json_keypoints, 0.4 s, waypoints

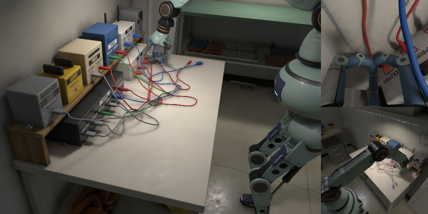R 657 -102 20, 26 5 -96, 95 18 27, 0, tips 0 -10 131, 7 1 133, -4 -1 132. Base. Camera 336 1135 565, 18 -82 -54, -97 -24 4
{"arm": {"points": [625.3, -108.3, 135.3, 647.2, -103.9, 17.0, 666.1, -100.3, 22.3], "thumb": [0.0, -10.2, 131.0], "index": [6.5, 0.7, 133.1], "middle": [-4.2, -1.2, 131.7]}, "base": [0.0, 0.0, 0.000]}

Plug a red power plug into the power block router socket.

{"arm": {"points": [626.3, -109.1, 134.4, 639.6, -106.5, 13.6, 676.1, -99.7, 23.9], "thumb": [0.0, 5.5, 118.0], "index": [-16.4, -9.5, 107.3], "middle": [16.0, -9.4, 108.8]}}
